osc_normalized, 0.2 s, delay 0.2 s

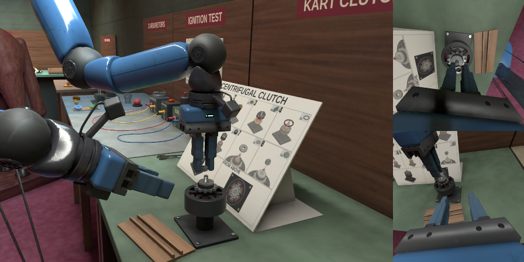R 529 -25 1006, 54 69 -48, 79 -62 0, 44. L 566 130 991, -1 0 -100, -80 -59 1, 16. Base. Camera 744 -508 1234, -28 93 -25, 96 30 2

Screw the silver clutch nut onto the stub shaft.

[0.000, 0.000, 0.000, 0.000, 0.000, 0.000, 0.06, 0.023, 0.000, -0.018, 0.000, 0.000, 0.000, 0.74, 0.000, 0.000, 0.000]
